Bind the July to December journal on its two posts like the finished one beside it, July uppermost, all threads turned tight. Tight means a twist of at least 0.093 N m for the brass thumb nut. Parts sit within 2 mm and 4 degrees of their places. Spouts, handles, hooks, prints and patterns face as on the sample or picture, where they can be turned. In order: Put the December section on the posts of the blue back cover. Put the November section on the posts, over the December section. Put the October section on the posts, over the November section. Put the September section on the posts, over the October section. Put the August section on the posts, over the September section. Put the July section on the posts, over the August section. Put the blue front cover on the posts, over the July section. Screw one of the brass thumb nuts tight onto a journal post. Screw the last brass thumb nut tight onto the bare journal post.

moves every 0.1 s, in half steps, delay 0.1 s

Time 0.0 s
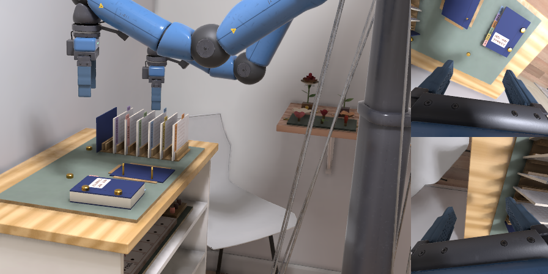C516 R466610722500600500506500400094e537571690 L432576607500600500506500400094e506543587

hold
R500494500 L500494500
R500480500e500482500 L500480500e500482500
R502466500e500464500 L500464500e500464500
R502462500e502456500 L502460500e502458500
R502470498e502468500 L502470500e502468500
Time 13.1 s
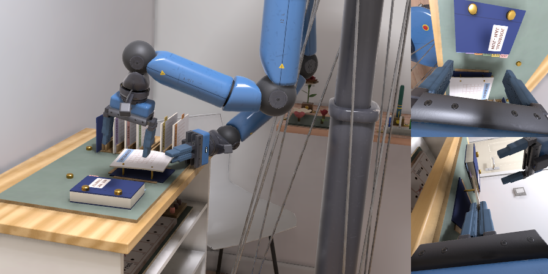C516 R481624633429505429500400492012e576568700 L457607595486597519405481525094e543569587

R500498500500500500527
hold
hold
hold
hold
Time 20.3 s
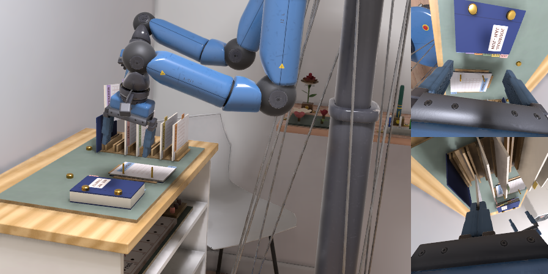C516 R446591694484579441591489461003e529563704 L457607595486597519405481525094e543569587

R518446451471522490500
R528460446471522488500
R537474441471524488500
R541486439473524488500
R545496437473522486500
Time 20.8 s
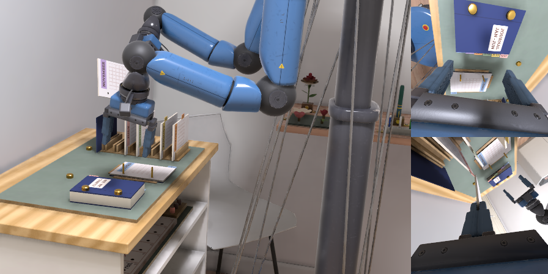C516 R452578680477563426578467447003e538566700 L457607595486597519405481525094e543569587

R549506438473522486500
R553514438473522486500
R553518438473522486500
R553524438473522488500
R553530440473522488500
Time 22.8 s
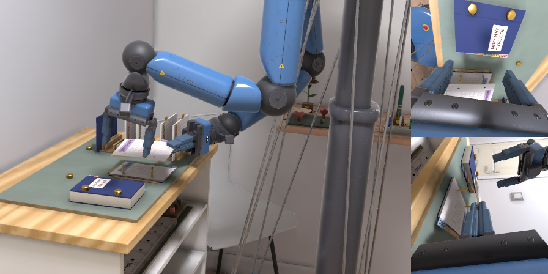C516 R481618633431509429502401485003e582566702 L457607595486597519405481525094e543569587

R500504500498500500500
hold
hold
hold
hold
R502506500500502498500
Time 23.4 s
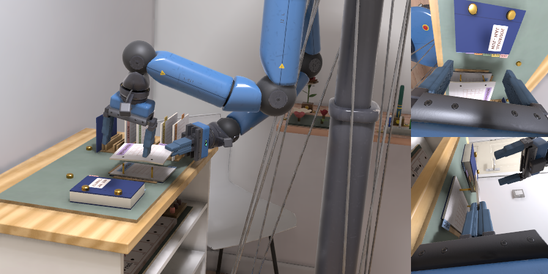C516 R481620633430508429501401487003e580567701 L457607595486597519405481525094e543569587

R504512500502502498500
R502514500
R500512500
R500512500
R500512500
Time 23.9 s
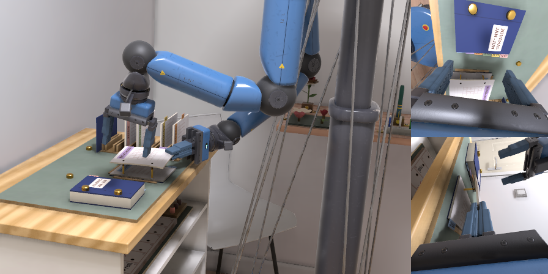C516 R481623633429509430501401486003e579567701 L457607595486597519405481525094e543569587

R500508500
R500504500
hold
hold
hold
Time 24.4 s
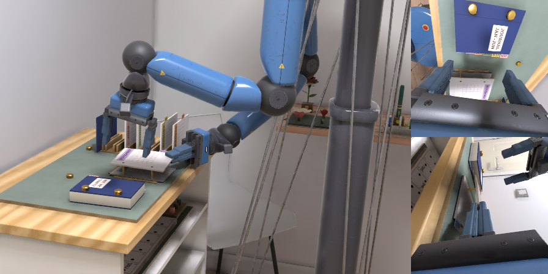C516 R481625633429509430501401486003e578567700 L457607595486597519405481525094e543569587

R500500500500500500535
hold
hold
hold
hold
hold
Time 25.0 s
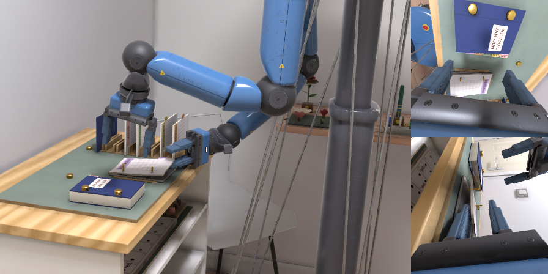C516 R481625633429509430501401486038e578567700 L457607595486597519405481525094e543569587

hold
hold
R506500504
R511500509
R517498517
R522498522
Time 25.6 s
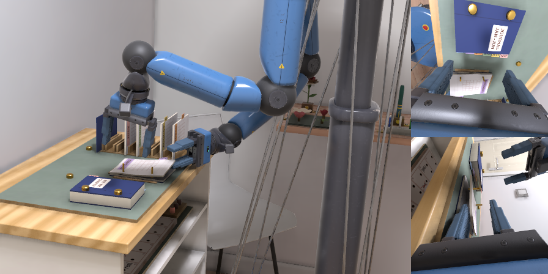C516 R483625635429509430501401486038e579567701 L457607595486597519405481525094e543569587

R528498526
R528496528500500500479
R526488528504496502500
R524478526509490507500
R522470526515486509500
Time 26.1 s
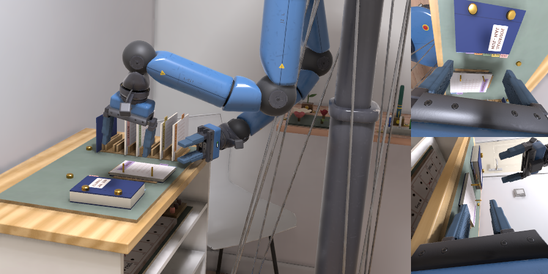C516 R490623642431510428502401484033e587565701 L457607595486597519405481525094e543569587

R520466528519482512500
R520464530523478512500
R520462530525476512500
R518460531527476514500
R515460533527476514500
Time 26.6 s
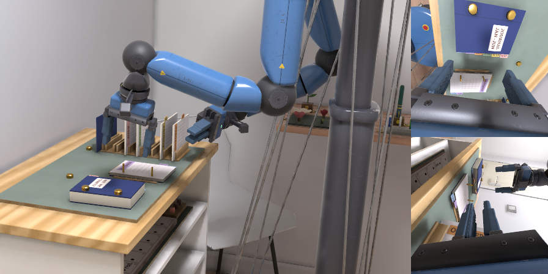C516 R495613650444519419518408466017e597562689 L457607595486597519405481525094e543569587

R513462535527476514500
R513464537525474514500
R511466539525474514500
R507468541527476514500
R505472541527474516500
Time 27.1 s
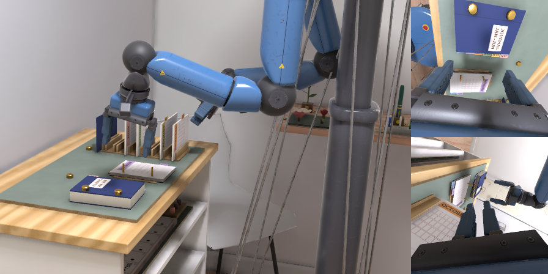C516 R499603661460534415538422450017e594562678 L457607595486597519405481525094e543569587

R501476542525474516500
R499478542525476516500
R497480542527476514500
R495484540527476514500
R495488540525476516500
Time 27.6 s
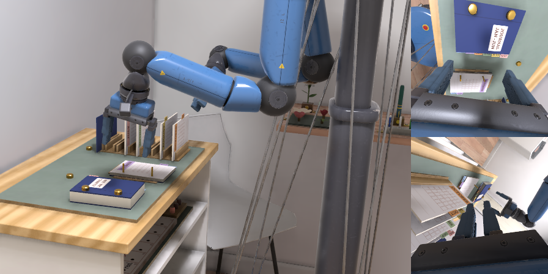C516 R499597673473551418560442444017e585565679 L457607595486597519405481525094e543569587

R493492540527478516500
R489494537527478516500
R489496535527478516500
R489500533527478516500
R490504529527478514500
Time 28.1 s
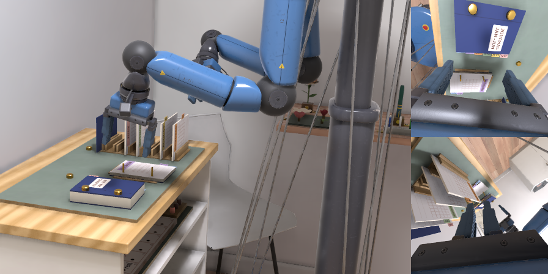C516 R497595684480567428579467448017e576567683 L457607595486597519405481525094e543569587

R490510527527478514500
R490516525527478514500
R490522523525476512500
R492526519523476508500
R495526516520476506500
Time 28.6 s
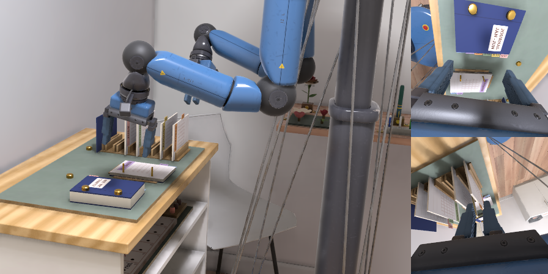C516 R494600691485581443592489461017e572568687 L457607595486597519405481525094e543569587

R495524512516480503500
R496520506512486501500
R498512502506492500500
hold
hold
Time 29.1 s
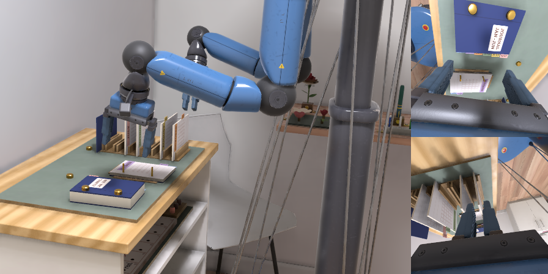C516 R493605693491586450596495474017e570569689 L457607595486597519405481525094e543569587

hold
R498510496
R497522490
R497530484
R495534482
R497530484
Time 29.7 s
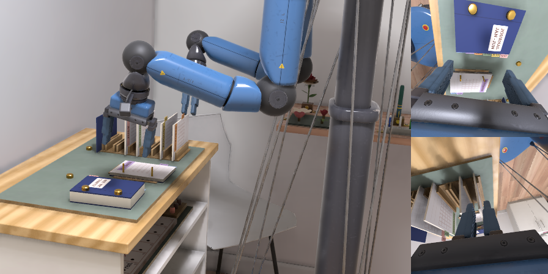C516 R493609691491586450596495474017e571568689 L457607595486597519405481525094e543569587

R499522488
hold
R500502498
hold
R500500500500498500482
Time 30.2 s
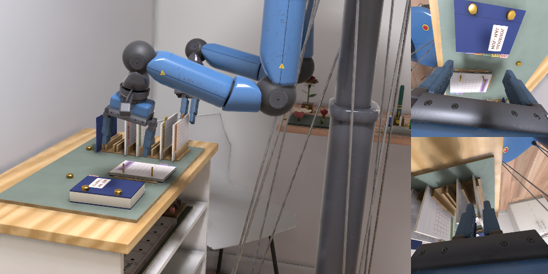C516 R492614688491586450596495474017e572568689 L457607595486597519405481525094e543569587

hold
hold
hold
hold
hold
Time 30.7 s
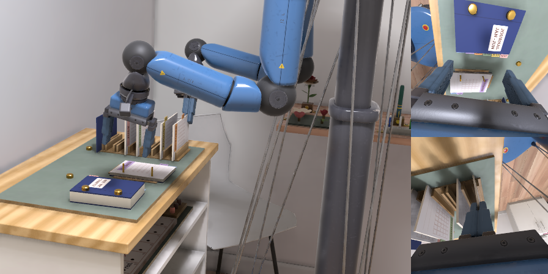C516 R492614688492586450597495475004e572568689 L457607595486597519405481525094e543569587

hold
hold
R500486500
R500470498498502500500
R503458492494504498500
R507454485490508495500
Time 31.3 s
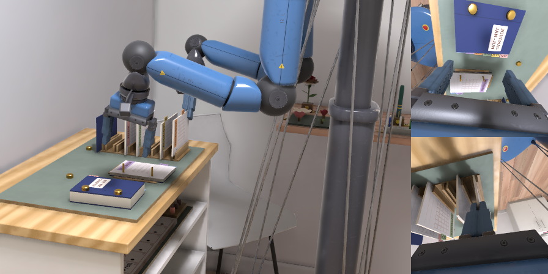C516 R492610688491586450596494474004e572568689 L457607595486597519405481525094e543569587

R510456477487514493500
R510462471481518490500
R509468465477520488500
R507474460475522486500
R507482456475524486500
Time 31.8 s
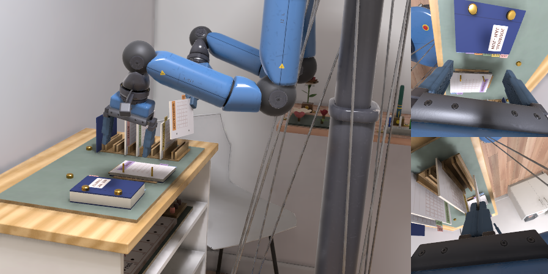C516 R494599680489577438590481461004e574568688 L457607595486597519405481525094e543569587

R505488456475524486500
R501492456473524486500
R499496456473524486500
R495500456475524486500
R493504455475524486500
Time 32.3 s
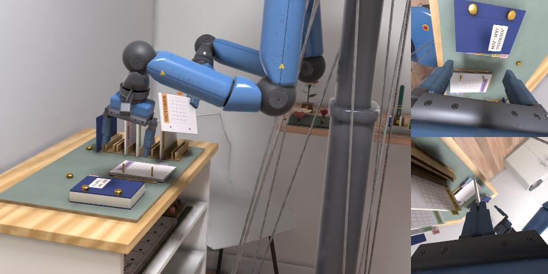C516 R495597668483562424575458449003e580567686 L457607595486597519405481525094e543569587

R491506457475524486500
R491508457475524486500
R489510459475524486500
R489512459473526486500
R489514459473526488500
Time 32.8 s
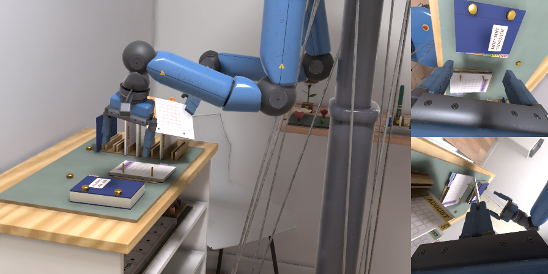C516 R492599655472546416555436447003e586566687 L457607595486597519405481525094e543569587

R487516461475524488500
R485518465475524486500
R485520465475524486500
R485522465475524488500
R485526467475524488500
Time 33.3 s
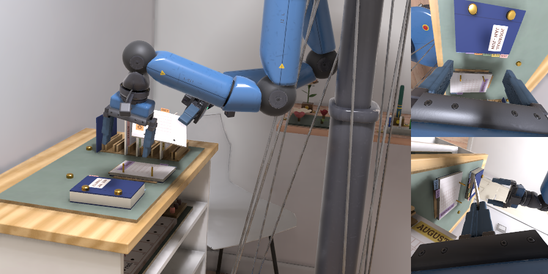C516 R488604645457529415533417455003e590564691 L457607595486597519405481525094e543569587

R484528471475524486500
R484528473475524488500
R484528475475524488500
R484530477475524488500
R485530481477520488500
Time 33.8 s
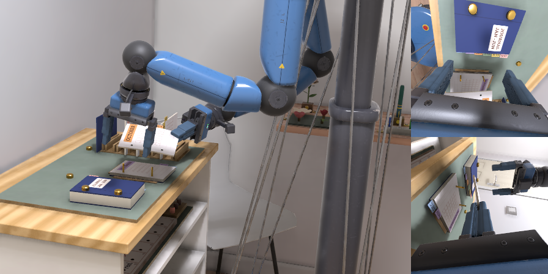C516 R484612637440515421513405472003e588565698 L457607595486597519405481525094e543569587

R487528485479518488500
R489522487483516491500
R491518491489512493500
R494514496492508495500
R498510500
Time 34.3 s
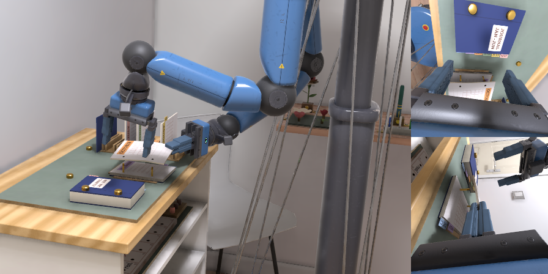C516 R481619633430509429502401486003e581566701 L457607595486597519405481525094e543569587

hold
hold
hold
R502504500498502502500
R502508498
R502510498498500502500
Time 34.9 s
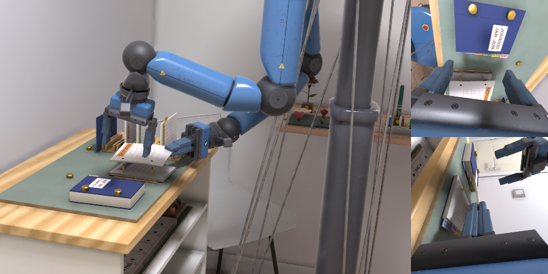C516 R481620633429508430501401487003e580567701 L457607595486597519405481525094e543569587

R502512498
R500512500
R500512500
R500508500
R500504500
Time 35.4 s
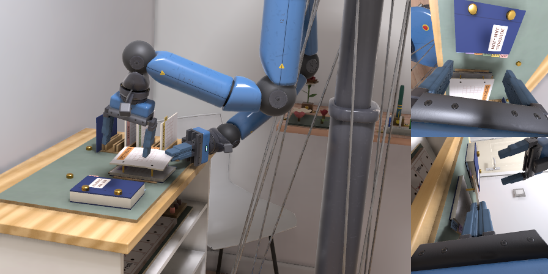C516 R481624633429507430502401488003e577567700 L457607595486597519405481525094e543569587

R500502500
hold
hold
hold
R502498500500500500534
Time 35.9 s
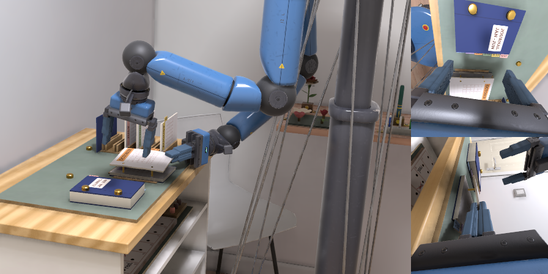C516 R481624633429507430502401488003e577567700 L457607595486597519405481525094e543569587

hold
R500500500
hold
hold
hold
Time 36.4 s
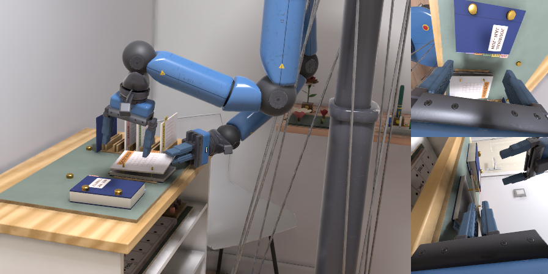C516 R481624633429507430502401488019e577567700 L457607595486597519405481525094e543569587

hold
hold
hold
hold
R506500504
R511500511
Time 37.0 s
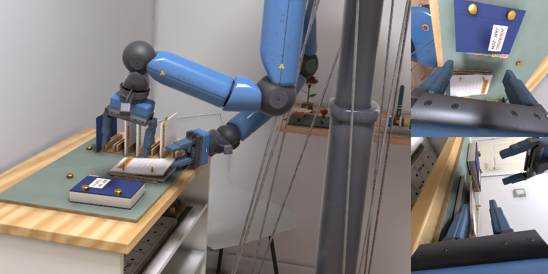C516 R481624633429507430502401488038e577567700 L457607595486597519405481525094e543569587

R517498517
R522498522
R528500526
R528496528500500500480
R524486526506496502500
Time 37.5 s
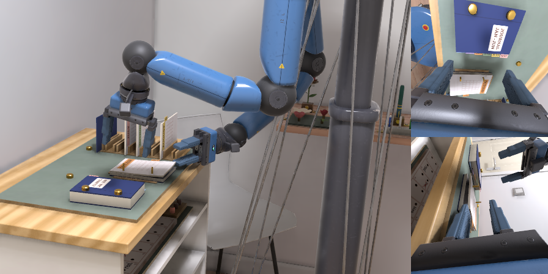C516 R487624639429507430502401488037e583566701 L457607595486597519405481525094e543569587

R518476522511490507500
R516468521517484511500
R520462526521482512500
R522458528523480512500
R522456530525476514500
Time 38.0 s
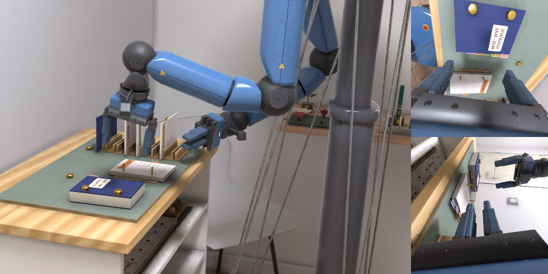C516 R493616646438512423512404475018e594563696 L457607595486597519405481525094e543569587

R518456531527476514500
R515458533527476514500
R511462535527476514500 L500500500
R505464539527476514500
R499468542527476516500
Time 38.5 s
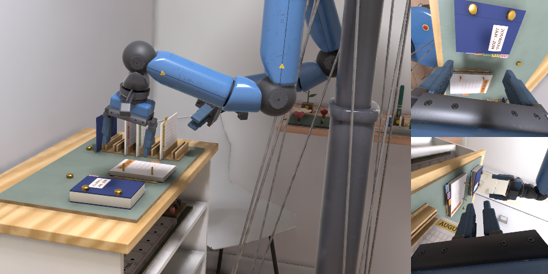C516 R497605655453526416532416456018e596561682 L457607595486597519405481525094e543569587

R495472544527476516500
R486476545525476514500
R480480547525474514500
R476482550527474516500
R474486550527476514500
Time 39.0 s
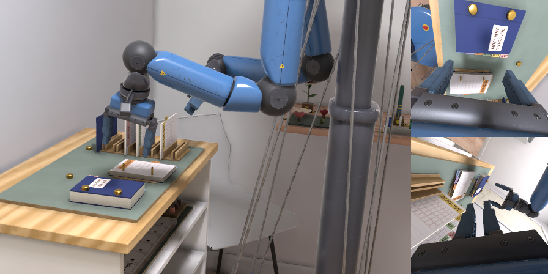C516 R494598668468542415554434447018e585565681 L457607595486597519405481525094e543569587

R470490552527476514500
R468492554525476514500
R466492553525478514500
R466494553527478514500
R466500551527476514500
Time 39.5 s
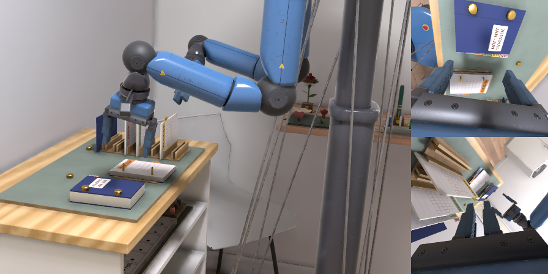C516 R485595683479559422573456447018e568569689 L457607595486597519405481525094e544569587

R466504547527476514500
R465508541527478516500
R465512537527478516500
R467516534527478514500
R468518530527478514500
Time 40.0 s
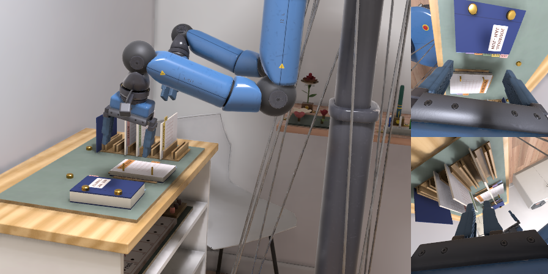C516 R476598695486575435588480458018e555569696 L457607595486597519405481525094e544569587

R470522526525478512500
R472522520523480512500
R475524510519484510500
R482522503515488507500
R490512501508494505500
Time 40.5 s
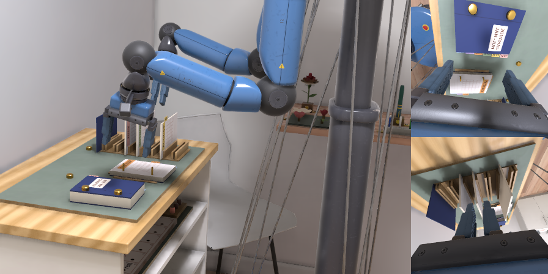C516 R468604700488586450596498473018e548568699 L457608595486597519405481525094e543569587

hold
hold
hold
hold
R498510494
R497522488
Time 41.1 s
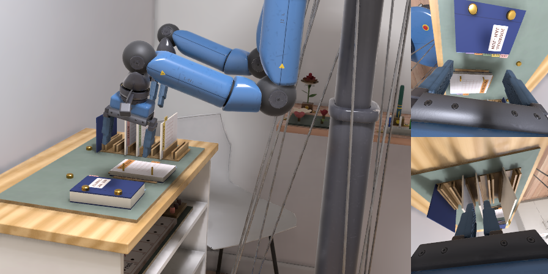C516 R467605700487587452597500474018e547568699 L457607595486597519405481525094e543569587

R497532482
R496536478
R495530482
R497518488
R498508494
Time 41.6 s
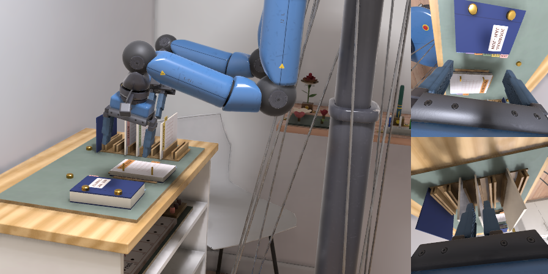C516 R466613696487587451597500474018e548568697 L457607595486597519405481525094e543569587

R500502498
hold
R500500500500500500482
hold
hold
hold
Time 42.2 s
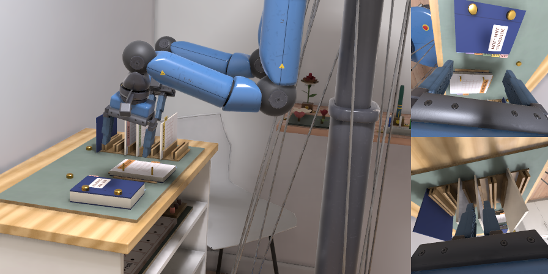C516 R466614695487587451597499474016e549568697 L457607595486597519405481525094e543569587

hold
hold
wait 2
R500484500
R500468500
R498450494496504498500
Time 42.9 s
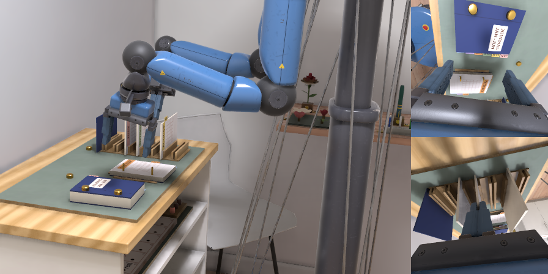C516 R466613695487587452597500474003e549568697 L457608595486597519405481525094e543569587

R497436486490510495500
R498432476483514491500
R499434468477518488500
R499440462475522488500
R499444458473522486500
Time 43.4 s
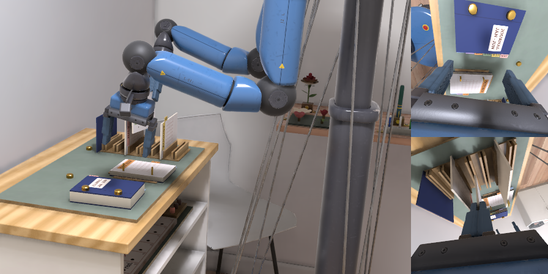C516 R465597690487581443593490464003e546568698 L457608595486597519405481525094e543569587

R504452452471522486500
R506460446471522486500
R509470442473522486500
R511476441473522486500
R513486441473524486500
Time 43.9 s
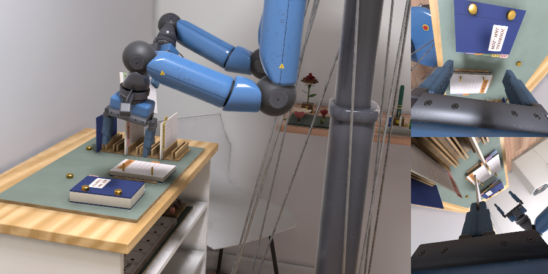C516 R466584676483567428581467451003e549568696 L457608595486597519405481525094e543569587

R515494441473524488500
R517502441473522488500
R519508443473524486500
R518516445473524486500
R520520445473524486500
